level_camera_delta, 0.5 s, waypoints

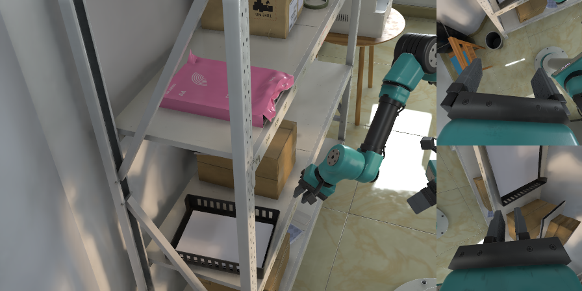R 177 1121 1106, -57 81 17, -77 -59 24, 20. L 424 878 838, -45 85 27, 76 22 61, 94. Camera 2133, -4 64 77, 100 7 0

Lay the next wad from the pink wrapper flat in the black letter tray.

R561407512500500500502 L500500501500500500500
